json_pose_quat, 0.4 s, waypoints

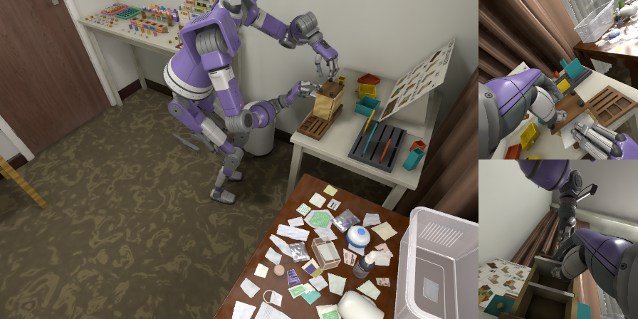R 480 15 860, 100 8 1, -1 -6 100, 13, tips 14 32 124, 24 60 125, 6 60 125, -10 42 57. L 503 -4 953, 16 -8 -98, -85 50 -18, 26, tips 15 -26 124, 24 -67 125, 6 -67 125, -10 -41 66. Base. Camera 428 -1124 1590, -19 65 -74, 97 24 -3
{"right": {"position": [0.480, 0.015, 0.860], "rotation": [0.467, 0.494, 0.501, 0.536], "gripper": 0.013, "thumb": [0.014, 0.032, 0.124], "index": [0.024, 0.060, 0.125], "middle": [0.006, 0.060, 0.125], "ring": [-0.010, 0.042, 0.057]}, "left": {"position": [0.503, -0.004, 0.953], "rotation": [0.048, -0.497, 0.863, -0.074], "gripper": 0.026, "thumb": [0.015, -0.026, 0.124], "index": [0.024, -0.067, 0.125], "middle": [0.006, -0.067, 0.125], "ring": [-0.010, -0.041, 0.066]}, "base": [0.000, 0.000, 0.000]}

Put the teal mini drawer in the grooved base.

{"right": {"position": [0.470, 0.019, 0.860], "gripper": 0.017, "thumb": [0.015, 0.030, 0.124], "index": [0.024, 0.062, 0.125], "middle": [0.006, 0.062, 0.125], "ring": [-0.010, 0.040, 0.065]}, "left": {"thumb": [0.015, -0.025, 0.124], "ring": [-0.009, -0.041, 0.066]}}
